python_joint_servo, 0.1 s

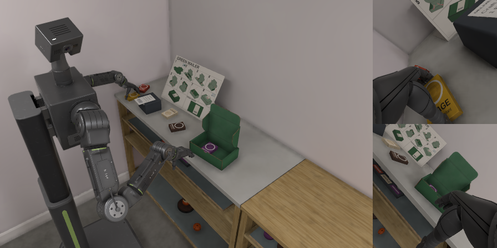R joints -16 38 0 131 30 -61 11, 419 -249 100, 17 4 -98, 95 25 17, 81, tips 13 -10 103, 18 89 104, 3 90 106, -10 90 102, -24 88 86. L joints 26 52 -22 55 64 -42 -11, 542 547 16, -1 0 -100, -99 -14 1, 81, tips 13 13 102, 18 -89 104, 4 -87 105, -10 -87 102, -24 -85 87. Torso joints 834. Base. Camera -120 -1097 1053, 45 67 -59, 83 -56 0
right.servo_j([-0.274, 0.655, 0.003, 2.289, 0.519, -1.066, 0.188])
right.gripper.move(0.081)
right.move_thumb(0.013, -0.010, 0.103)
right.move_index(0.018, 0.089, 0.104)
right.move_middle(0.003, 0.090, 0.106)
right.move_ring(-0.010, 0.090, 0.102)
right.move_little(-0.024, 0.088, 0.086)
left.servo_j([0.446, 0.916, -0.386, 0.966, 1.125, -0.732, -0.198])
left.gripper.move(0.081)
left.move_thumb(0.013, 0.013, 0.102)
left.move_index(0.018, -0.089, 0.104)
left.move_middle(0.004, -0.087, 0.105)
left.move_ring(-0.010, -0.087, 0.102)
left.move_little(-0.024, -0.085, 0.087)
torso.move(0.834)
base.move(0.000, 0.000, 0.000)

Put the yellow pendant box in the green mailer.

right.move_index(0.019, 0.089, 0.104)
left.servo_j([0.446, 0.915, -0.386, 0.964, 1.125, -0.731, -0.200])
left.move_thumb(0.013, 0.009, 0.103)
left.move_index(0.018, -0.090, 0.103)
left.move_middle(0.004, -0.086, 0.105)
left.move_ring(-0.010, -0.085, 0.102)
left.move_little(-0.024, -0.084, 0.088)
